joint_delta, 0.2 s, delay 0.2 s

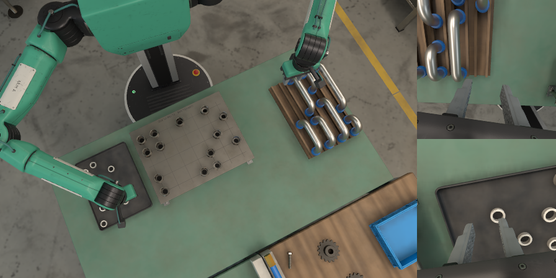R joints 89 44 -103 91 -91 77 -141, 631 -264 913, -1 -1 -100, 14 -99 1, 35. L joints 102 85 -92 121 96 -98 37, 435 441 1077, 0 0 -100, 0 -100 0, 42. Torso joints 662. Base. Camera 784 20 2081, -23 7 -97, 32 95 -1

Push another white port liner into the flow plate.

R487515496491491487478500 B500500500
